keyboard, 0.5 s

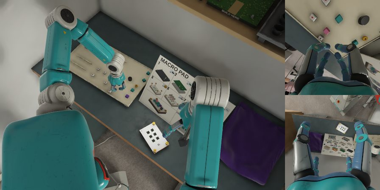R 162 686 269, 0 100 0, -26 0 97, 126, tips 0 -73 123, 72 0 123, 0 72 123, -72 0 123. L -87 1153 681, -1 100 0, 50 1 86, 21, tips 0 17 123, 17 0 123, 0 -17 123, -17 0 123. Base. Camera 1245, 3 88 48, 100 -4 0

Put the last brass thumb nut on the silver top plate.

L> d46 w59 q13
